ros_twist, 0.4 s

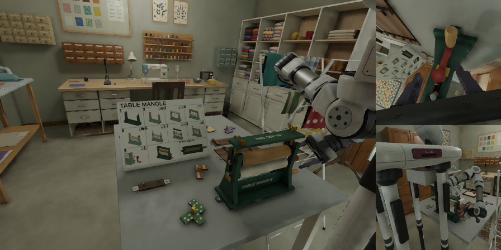R 411 -110 114, 32 81 -50, -86 3 -51, 66. Base. Camera 31 567 500, 83 -39 -39, -40 -91 6

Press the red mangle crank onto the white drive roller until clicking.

twist: {linear: {x: -0.041, y: -0.099, z: 0.079}, angular: {x: 0.00, y: 0.00, z: 0.00}}
gripper: {position: 0.066}
cmd_vel: {linear: {x: 0.000, y: 0.000}, angular: {z: 0.000}}
